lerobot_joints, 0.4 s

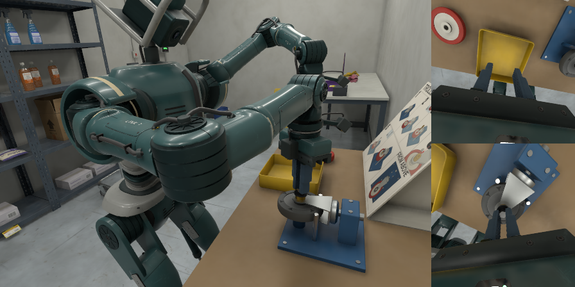R joints 91 23 -85 100 -88 95 -150, 428 -46 116, 0 0 -100, 74 -68 0, 12. L joints 134 42 -126 113 -61 76 -123, 403 187 175, -1 1 -100, 0 -100 -1, 40. Torso joints 372. Base. Camera 500 -570 419, -44 83 -35, 89 44 -7
{"right_j1.pos": 91.2, "right_j2.pos": 23.3, "right_j3.pos": -84.7, "right_j4.pos": 100.3, "right_j5.pos": -87.7, "right_j6.pos": 95.3, "right_j7.pos": -150.2, "right_grip.pos": 11, "left_j1.pos": 134.3, "left_j2.pos": 41.7, "left_j3.pos": -126.1, "left_j4.pos": 113.1, "left_j5.pos": -61.4, "left_j6.pos": 76.3, "left_j7.pos": -122.7, "left_grip.pos": 37, "t1.pos": 372.1, "forward.pos": 0.0, "left.pos": 0.0, "turn_left.pos": 0.0}

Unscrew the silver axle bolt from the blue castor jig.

{"right_j1.pos": 91.2, "right_j2.pos": 23.3, "right_j3.pos": -84.7, "right_j4.pos": 100.3, "right_j5.pos": -87.7, "right_j6.pos": 95.4, "right_j7.pos": -150.3, "right_grip.pos": 20, "left_j1.pos": 134.2, "left_j2.pos": 41.7, "left_j3.pos": -126.1, "left_j4.pos": 113.1, "left_j5.pos": -61.4, "left_j6.pos": 76.3, "left_j7.pos": -122.7, "left_grip.pos": 37, "t1.pos": 372.1, "forward.pos": 0.0, "left.pos": 0.0, "turn_left.pos": 0.0}
